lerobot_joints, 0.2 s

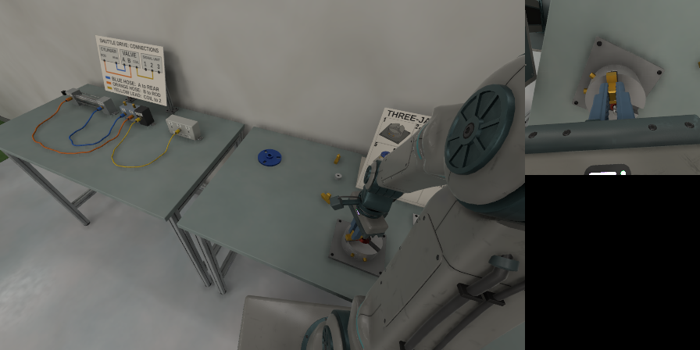R joints -1 4 -14 142 2 35 63, 345 -64 99, 0 0 -100, 98 22 0, 9. Torso joints 513. Base. Camera 3 159 674, 68 7 -73, 11 -99 0
{"j1.pos": -1.0, "j2.pos": 4.0, "j3.pos": -14.0, "j4.pos": 141.5, "j5.pos": 1.5, "j6.pos": 34.8, "j7.pos": 63.0, "grip.pos": 8, "t1.pos": 512.9, "forward.pos": 0.0, "left.pos": 0.0, "turn_left.pos": 0.0}

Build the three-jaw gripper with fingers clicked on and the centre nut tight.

{"j1.pos": -0.8, "j2.pos": 4.7, "j3.pos": -14.1, "j4.pos": 141.5, "j5.pos": 1.8, "j6.pos": 34.2, "j7.pos": 62.6, "grip.pos": 0, "t1.pos": 512.9, "forward.pos": -0.1, "left.pos": 0.0, "turn_left.pos": 0.0}
